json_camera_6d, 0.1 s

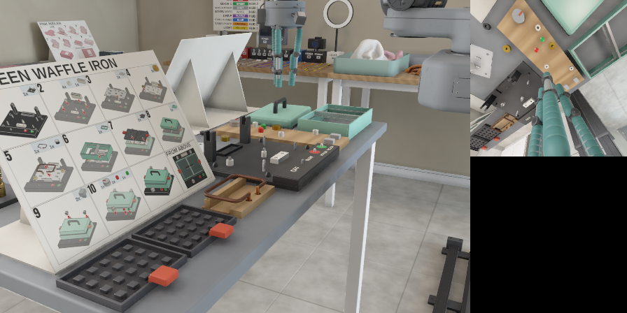R 124 -198 1232, 0 96 30, 47 -26 84, 32. Base. Camera 355, 0 -95 -31
{"arm": {"position": [0.124, -0.198, 1.232], "rotation": [-0.882, -0.143, 0.449, 0.471, -0.259, 0.844], "gripper": 0.032}, "base": [0.000, 0.000, 0.000]}

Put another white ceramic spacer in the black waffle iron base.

{"arm": {"position": [0.124, -0.189, 1.235], "rotation": [-0.882, -0.147, 0.448, 0.472, -0.266, 0.841], "gripper": 0.032}, "base": [0.000, 0.000, 0.000]}
